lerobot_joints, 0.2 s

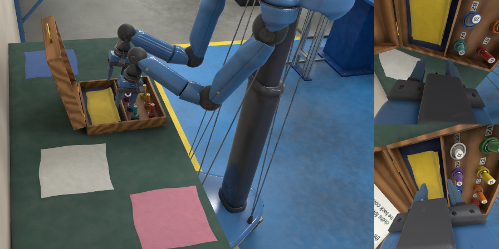R joints 9 3 115 2 -106 83, 475 -272 128, 21 0 -98, -98 2 -21, 50. L joints -40 18 94 -8 -103 -54, 479 -81 129, 21 0 -98, -98 3 -21, 50. Torso joints 780. Base. Camera 800 1224 1162, -33 -70 -64, -93 34 11
{"right_j1.pos": 8.5, "right_j2.pos": 2.8, "right_j3.pos": 114.9, "right_j4.pos": 1.6, "right_j5.pos": -105.9, "right_j6.pos": 83.4, "right_grip.pos": 53, "left_j1.pos": -39.6, "left_j2.pos": 18.5, "left_j3.pos": 93.9, "left_j4.pos": -7.7, "left_j5.pos": -102.6, "left_j6.pos": -54.2, "left_grip.pos": 53, "t1.pos": 779.6, "forward.pos": 0.0, "left.pos": 0.0, "turn_left.pos": 0.0}

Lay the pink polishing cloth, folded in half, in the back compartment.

{"right_j1.pos": 8.6, "right_j2.pos": 2.7, "right_j3.pos": 115.0, "right_j4.pos": 1.6, "right_j5.pos": -105.9, "right_j6.pos": 83.3, "right_grip.pos": 53, "left_j1.pos": -39.7, "left_j2.pos": 18.5, "left_j3.pos": 93.9, "left_j4.pos": -7.8, "left_j5.pos": -102.6, "left_j6.pos": -54.2, "left_grip.pos": 53, "t1.pos": 779.6, "forward.pos": 0.3, "left.pos": 46.3, "turn_left.pos": 0.0}
